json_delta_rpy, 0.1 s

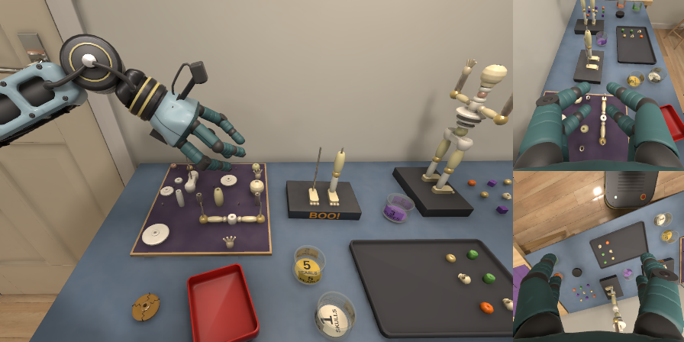R 381 -280 298, 0 0 -100, 0 100 0, 112, tips 19 -66 131, 19 66 131, -19 66 131, -19 -66 131. L 456 193 171, 31 -70 -64, -92 -40 -1, 21, tips 19 18 131, 19 -19 131, -19 -19 131, -19 19 131. Base. Head 20 37. Camera 134 30 402, 75 27 -61, 34 -94 0

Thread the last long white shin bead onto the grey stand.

{"left": {"position": {"x": -1.0, "y": 21.0, "z": -9.6}, "rotation": {"roll": -0.2, "pitch": -0.3, "yaw": -0.6}}}
